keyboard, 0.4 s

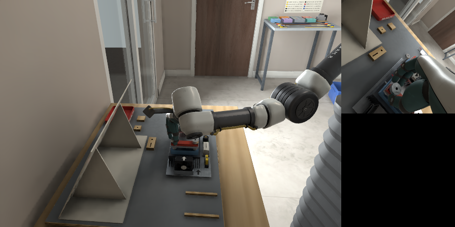R -1 513 681, 0 100 0, -20 0 98, 22, tips 15 28 124, 24 65 125, 7 65 125, -10 40 66, -22 39 59. Base. Camera 1466, -1 52 85, 100 2 0

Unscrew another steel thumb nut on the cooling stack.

> a1 q7 x19 thumb 0 2 0 index -1 0 0 middle -1 -1 -1 ring 0 0 -1
